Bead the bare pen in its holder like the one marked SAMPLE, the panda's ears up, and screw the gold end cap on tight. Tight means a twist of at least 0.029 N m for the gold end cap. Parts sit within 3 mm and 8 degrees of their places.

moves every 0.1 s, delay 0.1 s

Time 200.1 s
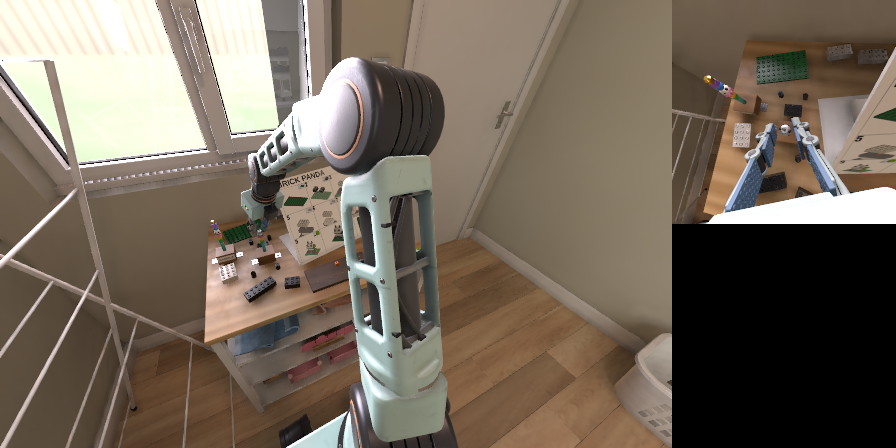C538 R439617392468588534572500569029e507517305

R523486481500501500496
R529494482499507500500
R535504485498513499500
R538511489498517499500
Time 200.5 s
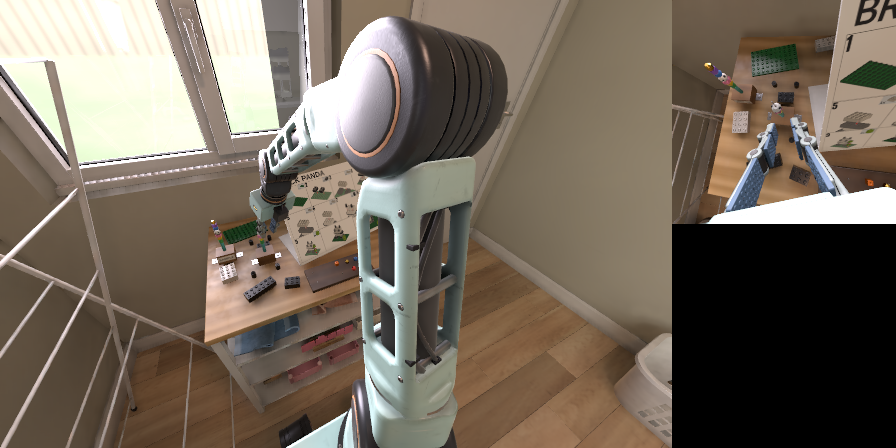C538 R449613385470588536577500564025e511512294

R540513490498518499500
R540514492498518499500
R540514495497518499500
R544515499497518499500
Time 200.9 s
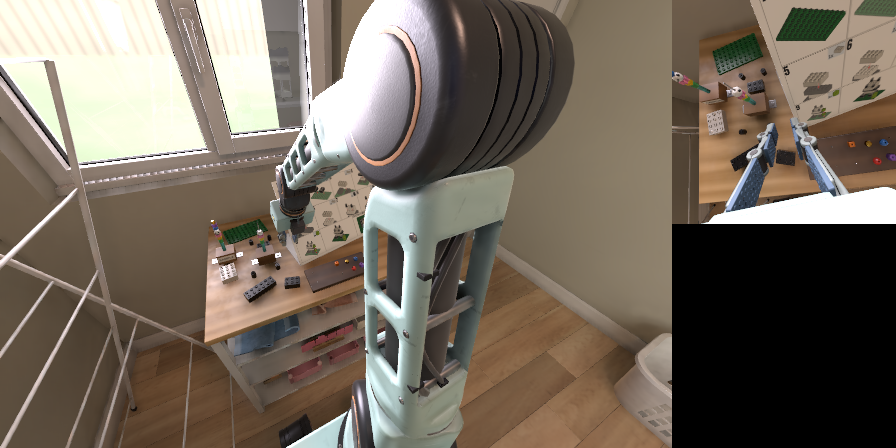C538 R468619380482590540592501538025e512510284

R547514503498518499500
R548514506498518499500
R550515508497519499500
R549515510497518499500
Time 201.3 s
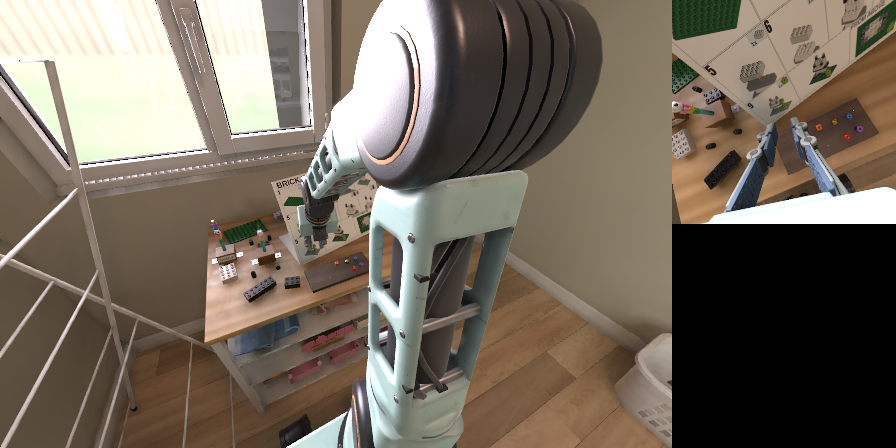C538 R489625382494591540599502512025e513510285

R548516511498518499500
R546517511498518499500
R543518510498517499500
R534516508499514499500
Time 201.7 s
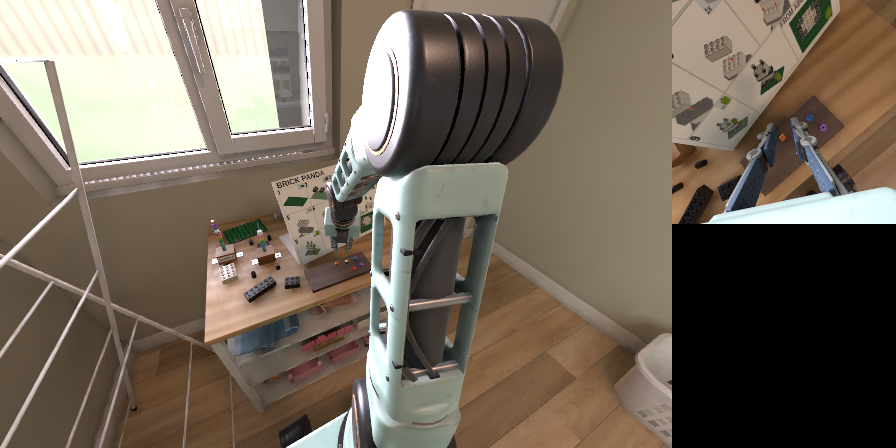C538 R507632385503593538599501488025e514511290

R524512506499511499500e503505513
R515508503499507499500e502503509
R509505502500504499500e500502506
R503502501
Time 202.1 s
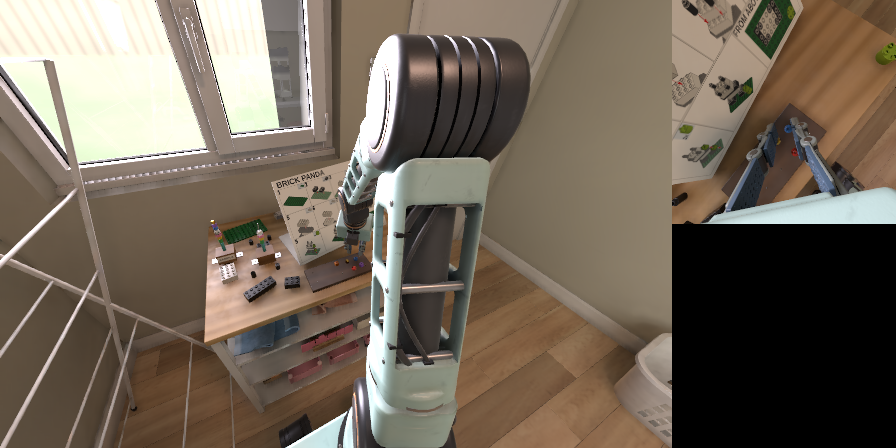C538 R517636387509593535597500475025e515513296

R502501500500501499500
R501501500
hold
hold
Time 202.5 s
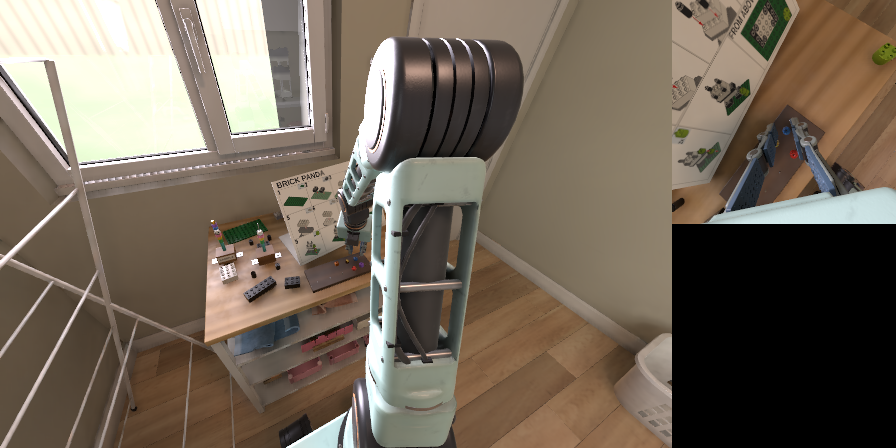C538 R517637387510593535596499473025e515513297

hold
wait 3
R500506500
R500512500
R500514500
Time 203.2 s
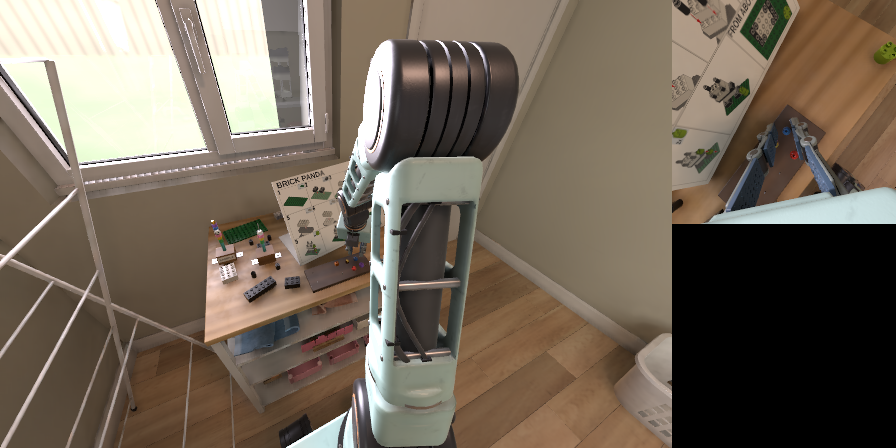C538 R517639387510593535596499473026e515514298

R500512500
R501510500
R500506501
R500502500
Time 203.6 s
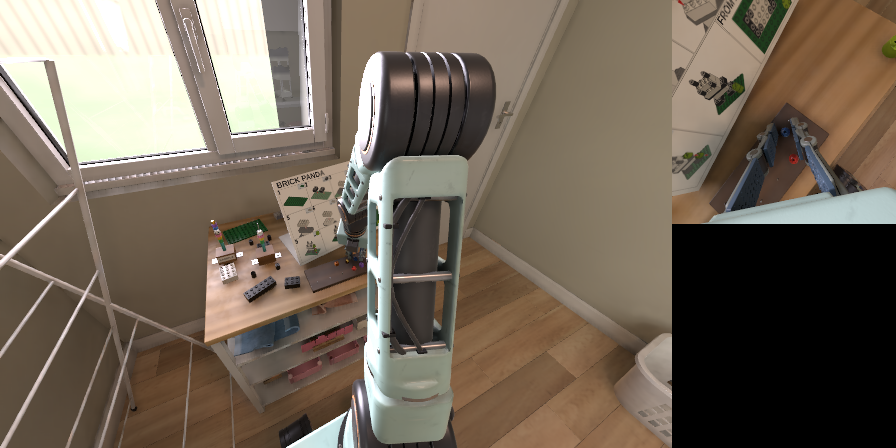C538 R518644387510593535596499473025e514515302

hold
hold
R500500500500501500484
hold
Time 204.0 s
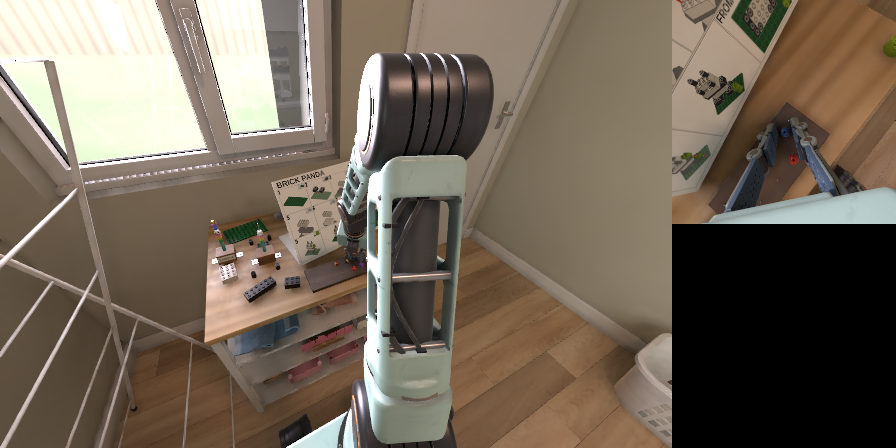C538 R518644387510593535596499473025e514515302

hold
hold
hold
hold
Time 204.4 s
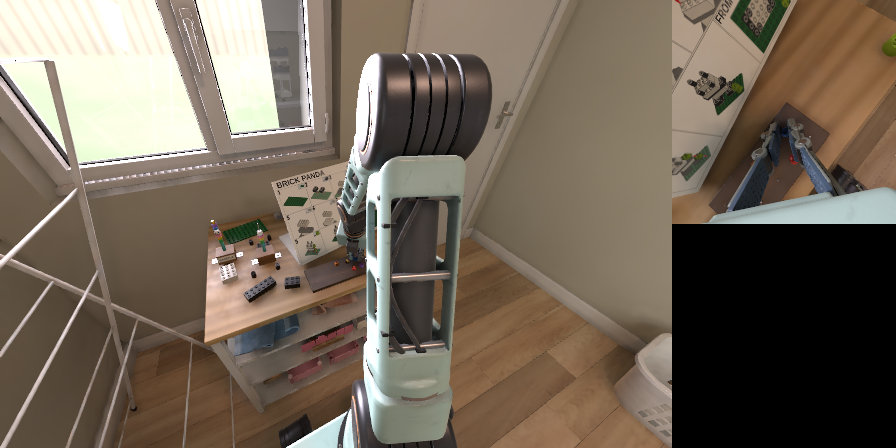C538 R518644387511593535596499472014e514515302

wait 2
R500491500
R498482500500499500500
R488473500500497500500
R476472499500494500500
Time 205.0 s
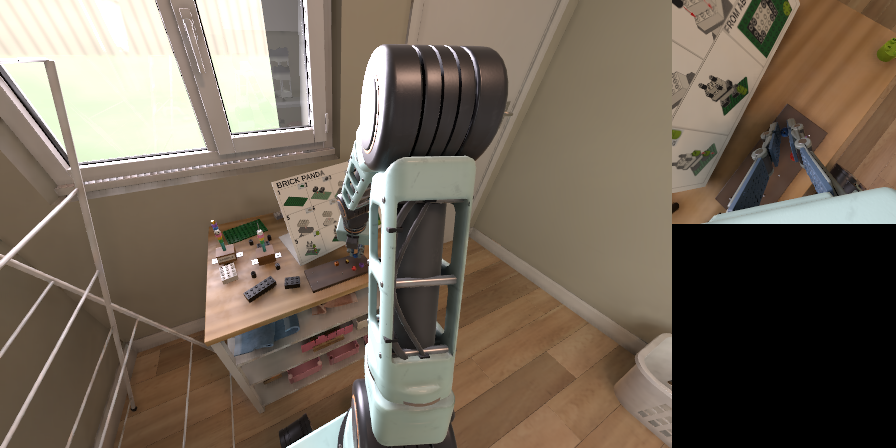C538 R517639387510593535596499474014e514514299

R463473498500490500500
R453477498500488500500
R449480498500487500500
R448480498500487500500
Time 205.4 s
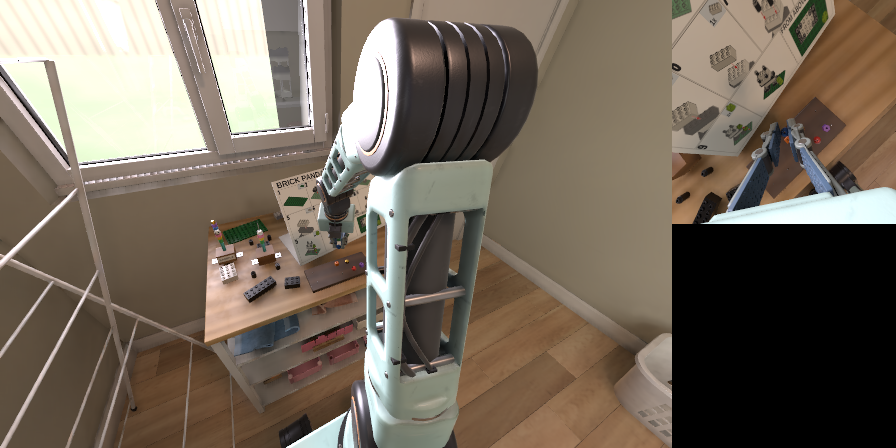C538 R497626387504593537600499491014e512512291

R449479498499488501500
R449478500500488501500
R450477501500488500500
R450475502500488500500
